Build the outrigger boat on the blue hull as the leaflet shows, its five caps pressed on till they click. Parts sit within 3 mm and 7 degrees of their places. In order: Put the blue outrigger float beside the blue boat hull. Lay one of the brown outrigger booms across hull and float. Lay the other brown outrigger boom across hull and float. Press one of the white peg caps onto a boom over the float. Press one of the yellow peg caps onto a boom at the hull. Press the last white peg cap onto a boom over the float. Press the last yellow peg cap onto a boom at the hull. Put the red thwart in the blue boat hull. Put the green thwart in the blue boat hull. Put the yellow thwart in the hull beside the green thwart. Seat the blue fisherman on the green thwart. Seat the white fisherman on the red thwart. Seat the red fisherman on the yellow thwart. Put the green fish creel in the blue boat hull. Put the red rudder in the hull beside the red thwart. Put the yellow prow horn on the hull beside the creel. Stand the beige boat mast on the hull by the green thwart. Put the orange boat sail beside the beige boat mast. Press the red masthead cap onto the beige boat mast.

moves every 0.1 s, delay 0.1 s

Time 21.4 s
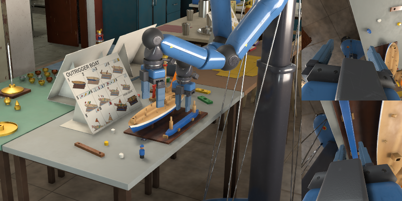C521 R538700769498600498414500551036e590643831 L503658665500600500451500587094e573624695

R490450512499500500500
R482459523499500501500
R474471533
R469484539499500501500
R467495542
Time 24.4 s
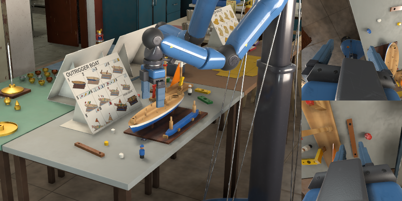C521 R512706905490598482414500551036e556638847 L503658665500600500451500587094e573624695

R501525500500500500500
R501514500
hold
hold
hold
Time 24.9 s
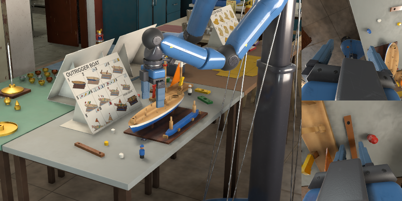C521 R512715906489598482414500551036e555637849 L503658665500600500451500587094e573624695

R499512498
R499523498
R499524499501500501500
R499520500
R500511500
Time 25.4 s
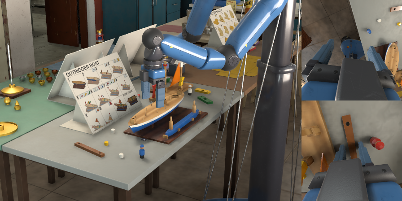C521 R512725905489598483414499551036e553635851 L503658665500600500451500587094e573624695

hold
hold
R500500500500500500473
R500500500
hold
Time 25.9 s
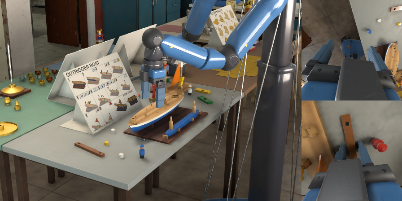C521 R512726905489598483414499551036e553635852 L503658665500600500451500587094e573624695

hold
hold
hold
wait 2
R499490499
R497479496
